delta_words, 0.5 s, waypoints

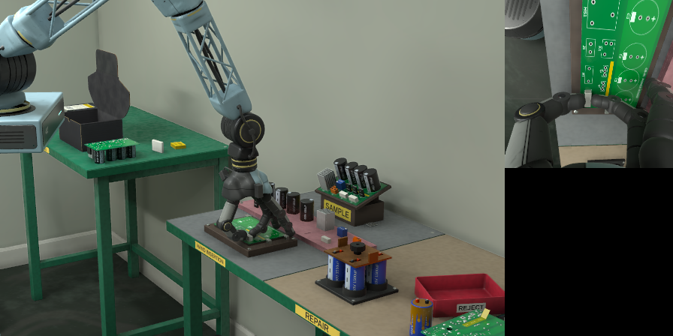R -10 717 1905, 5 100 4, 84 -6 54, 8, tips 0 -18 157, 30 103 172, 0 13 160, -30 103 173. Base. Camera 748, 0 27 96, 100 0 0

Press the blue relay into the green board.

R right 28 up 42 away 7 tipaway 0 open 7t500496501i500516490m500506499r500514490 B500500500
